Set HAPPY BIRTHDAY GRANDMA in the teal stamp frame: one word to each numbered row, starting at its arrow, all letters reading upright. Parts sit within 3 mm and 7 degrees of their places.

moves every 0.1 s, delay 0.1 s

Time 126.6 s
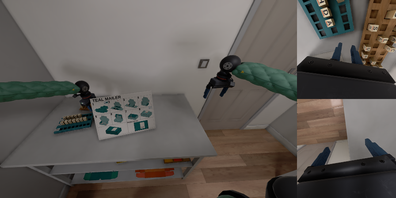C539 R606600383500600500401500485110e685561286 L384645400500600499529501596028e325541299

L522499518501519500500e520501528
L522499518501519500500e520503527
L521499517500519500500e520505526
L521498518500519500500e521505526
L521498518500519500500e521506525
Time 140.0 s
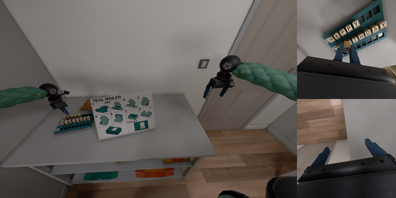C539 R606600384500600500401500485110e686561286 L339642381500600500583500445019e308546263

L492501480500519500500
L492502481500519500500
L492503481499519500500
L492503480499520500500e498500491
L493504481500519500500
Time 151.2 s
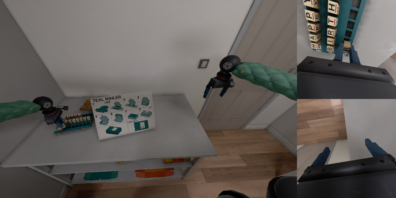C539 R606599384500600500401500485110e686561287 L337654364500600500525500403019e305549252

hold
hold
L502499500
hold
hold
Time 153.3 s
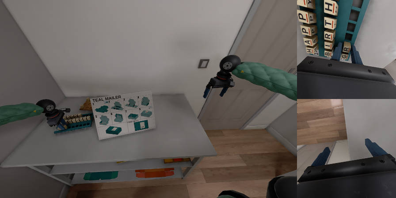C539 R606599384500600500401500485110e686561287 L338659365500600500525500403028e306551254

L504479502500499500500
L510472506500496500500
L519472513500491500500
L528480519500486500500e508491530
L534487525500482500500
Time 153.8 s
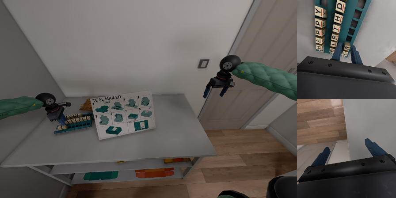C539 R606599384500600500401500485110e686561287 L345648370500600500537500407028e307548259

L536492527500481500500
L537496526500481500500
L536497525501482500500
L536498525501482500500e518497544
L536499525500481500500e520496545
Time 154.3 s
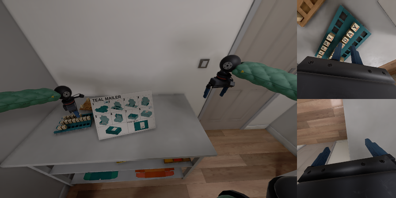C539 R606600384500600500401500485110e686561286 L364646384500600500566500425028e313546277

L537499526500481500500e522498545
L537499526501481500500e523501543
L536498527501482500500e524501542
L535498526501482500500e524500539
L536498526501481500500
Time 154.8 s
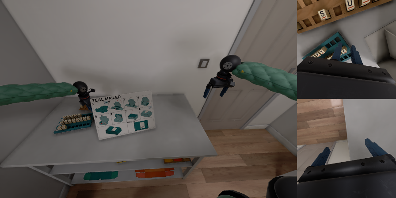C539 R606600383500600500401500485110e685561286 L384646399500600500588500452028e324544297

L536499525500481500500
L535500525500482499500
L536502526501482499500
L534505526501482500500e532506537
L534509524500482500500e535506538
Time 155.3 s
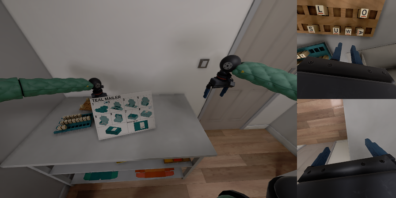C539 R606600383500600500401500485110e685561286 L403647413500600500599500485028e337545315

L526517518500486500500e529513530
L514524510501492500500e519518519
L505525503
L500518500
L499511498500500500500
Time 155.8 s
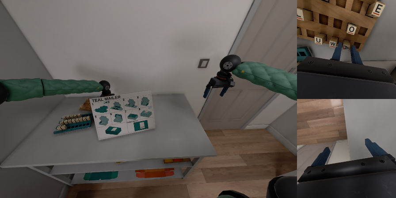C539 R605599383500600500401500485110e685560286 L411658419500600500600500499028e345551323

hold
hold
hold
hold
L499499499
hold
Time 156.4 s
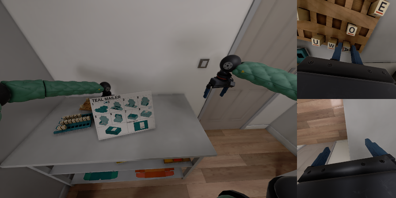C539 R605600383500600500401500485110e685561286 L411659419500600500600500499028e345552323

L498499498
hold
hold
hold
L499499499500500500484
hold
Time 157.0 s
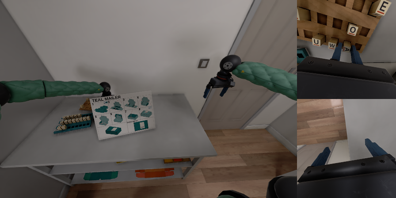C539 R605599383500600500401500485110e685560286 L410660419500600500600500499022e345552323

hold
hold
L499494499
L499486499
L498476498500497500490
L497467497500492500500
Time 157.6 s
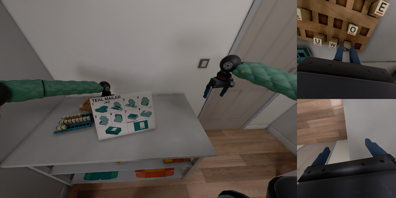C539 R605600383500600500401500485110e685560286 L410656419500600500600500499019e344549322

L491467492500487500500
L483475485500484500500e489487488
L476482480500481500500
L473488479500480500500
L472492478500480499500
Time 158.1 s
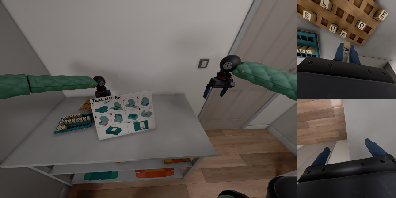C539 R605600383500600500401500485110e685561286 L403643413500600500596500527019e335542312

L473495478500481499500
L472496477500480500500
L472498477500480500500
L472499478500480500500e488499483
L472499477499481500500
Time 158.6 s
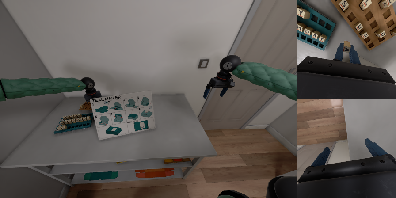C539 R606600383500600500401500485110e685561286 L388642401500600500580499560019e325541298

L472498477500481500500
L472499478500481500500
L472499478500480500500
L472500477499480500500
L472500476500480500500
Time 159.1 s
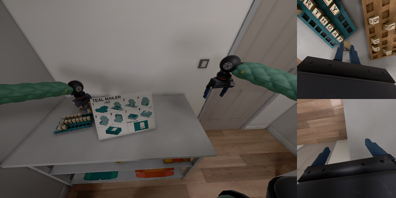C539 R606600383500600500401500485110e685561286 L374642390500600500553500585019e316542284

L472499477500481500500e490502479
L472499477500481500500e491500479
L473499478500480500500
L473500478500480500500
L472502478500480500500
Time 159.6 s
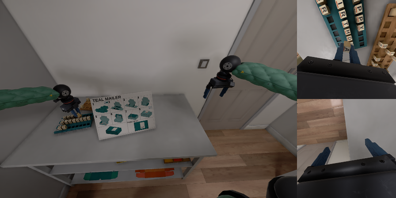C539 R606600384500600500401500485110e685561286 L359642378500600500519500598019e310543268

L473505478500481500500
L473508478500481500500
L477512481500482500500
L483519485499483500500e498505494
L490521491500488501500e501504505
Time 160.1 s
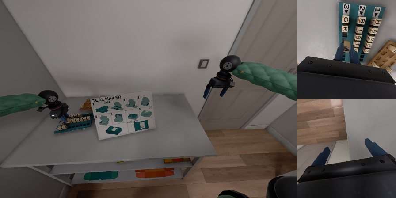C539 R606600384500600500401500485110e686561287 L346647368500600500483500599019e306547256

Re497506506 L496517496500494501500e503503509
L499512498
hold
hold
hold
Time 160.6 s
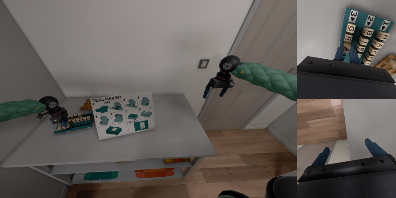C539 R606600384500600500401500485110e686561286 L344654366500600500475500597019e306548256

hold
hold
hold
L501499500
hold
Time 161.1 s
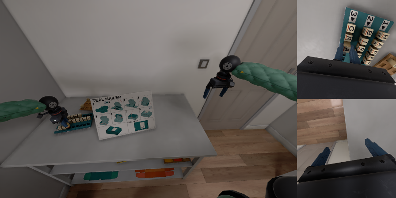C539 R606600384500600500401500485110e686561287 L344654366500600500475500597019e306548257

L501498499
hold
hold
L500503499
L500507499
L500508499
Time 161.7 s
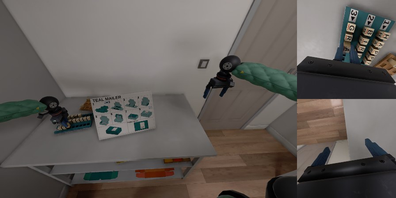C539 R606600384500600500401500485110e685561287 L345656366500600500475500597019e306549258

L500507499
L500507499
L500507499
hold
L500500499
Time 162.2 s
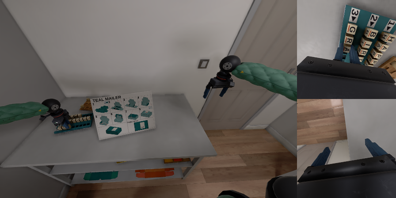C539 R606600384500600500401500485110e686561287 L344660366500600500475500597019e307550259

hold
hold
L500498499500500500514
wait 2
L500499499
L500495499
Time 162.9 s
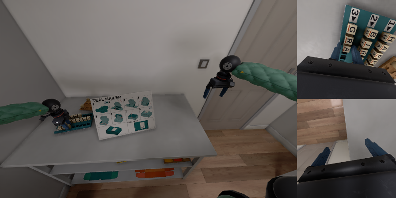C539 R606600384500600500401500485110e686561287 L344660366500600500475500597033e307550259

L500488499
L500479503501502500500
L500473510501506500500
L500475517500511500500e505489517
L500481525499515500500
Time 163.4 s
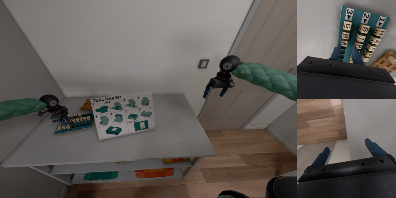C539 R606600384500600500401500485110e686561287 L344650371500600500484499599033e307547259

L500487530499518500500
L499492531500519500500
L499495531501519500500
L499496531501519500500
L499497531500519500500
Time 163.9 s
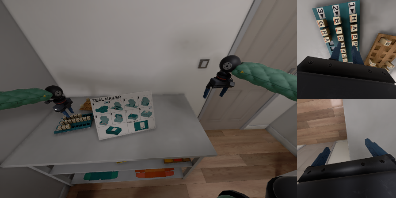C539 R606600384500600500401500485110e686561286 L344646387500600500518500598033e312545273

L499498532500519500500e516500537
L500498532500518500500e517501537
L500499531501518500500e517503535
L500499532501519500500
L499498531500519500500
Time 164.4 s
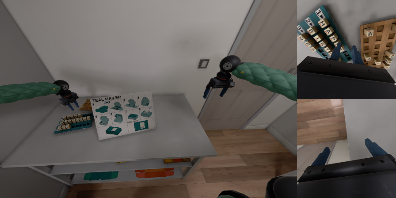C539 R606600383500600500401500485110e685561286 L344646405500600500551500586033e319545289

L499498531500519500500
L499499531501519500500
L499499531501518501500
L499498532501519501500
L499499531500519500500
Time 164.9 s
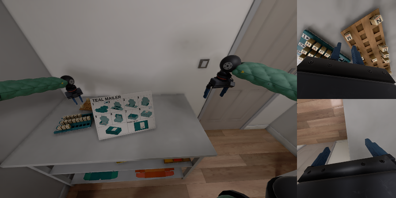C539 R606600383500600500401500485110e686561286 L343646422500600500578500563033e328549303

L499500531500519500500
L499501532501519500500e530512536
L499502531501518500500
L499504531501519500500
L500508530500519500500
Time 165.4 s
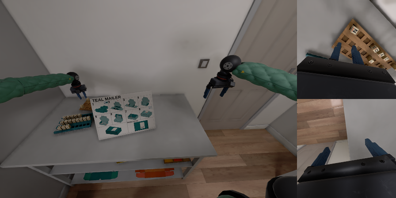C539 R606600383500600500401500485110e685561285 L343648440501600500595499532033e340554318

L499515523500515501500
L499523514501509501500
L498525505501504500500
L498519500
L499510499
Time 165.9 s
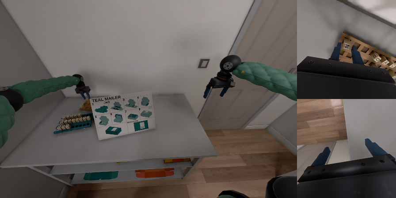C539 R606600383500600500401500485110e685561285 L342658447500600500598500517033e349563326

hold
hold
hold
hold
hold
hold
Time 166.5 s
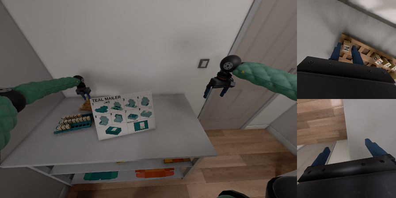C539 R606600383500600500401500485110e685561285 L342660447500600500598500517033e350564326

L499499497
hold
hold
hold
L500498499500500500479
hold
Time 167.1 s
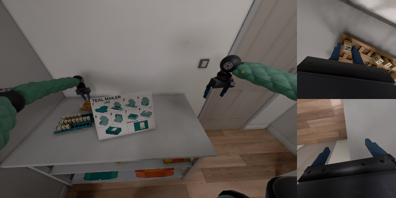C539 R606600383500600500401500485110e685561285 L342660447500600500598500518033e350564326

hold
L499499498
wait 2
L499494498
L499487498500500500490
L499476497500498500500
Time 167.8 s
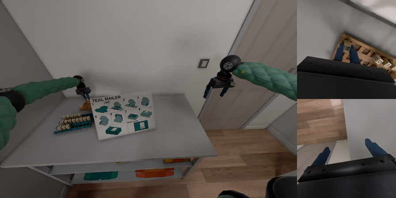C539 R606600383500600500401500485110e685561285 L342658447500600500598500518019e349562325

L500467495500493500500
L501466488500488500500
L502473477500484500500
L502482469500481500500e481485482
L502488465500480499500e481487480
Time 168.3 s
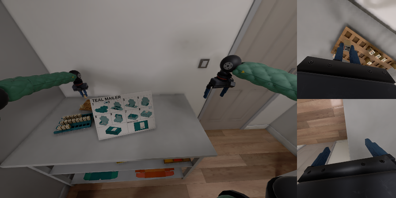C539 R606600383500600500401500485110e685561285 L343645440499600500593500536019e338551316

L503492464500481499500
L503496463499481500500
L504496463499480500500
L504498463500480499500
L503499463500480499500
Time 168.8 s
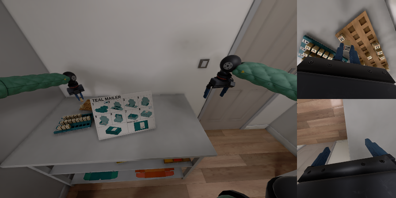C539 R606600383500600500401500485110e685561286 L345642422500600500574500567019e326545301

L503499463500480500500e487496480
L504499463499481500500e489494481
L504499463500481500500
L504499463500481499500
L503498464500481499500
